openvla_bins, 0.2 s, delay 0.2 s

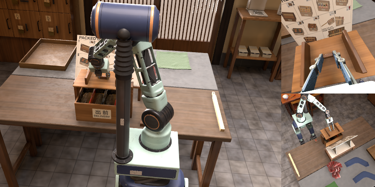R -214 -101 1598, 1 30 96, 100 8 -3, 39. Base. Camera 1931, 5 -82 -58

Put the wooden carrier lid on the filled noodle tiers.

128 134 133 128 128 128 55 128 128 128
